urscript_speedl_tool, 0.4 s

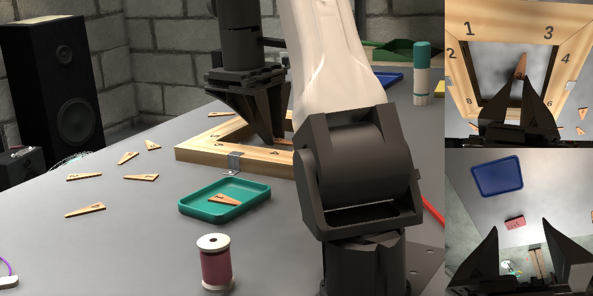R 172 152 1104, 2 100 -3, -61 -1 -79, 75. L 44 257 792, 1 100 -1, -72 0 -70, 19. Camera 1079, -3 32 95, 99 10 0

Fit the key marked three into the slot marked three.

speedl(in_tool([0.000, 0.000, 0.000, 0.00, 0.00, 0.00]), a=5) # right
rq_move(0) # right
speedl(in_tool([0.012, 0.032, 0.008, -0.02, -0.01, 0.39]), a=5) # left
rq_move(226) # left
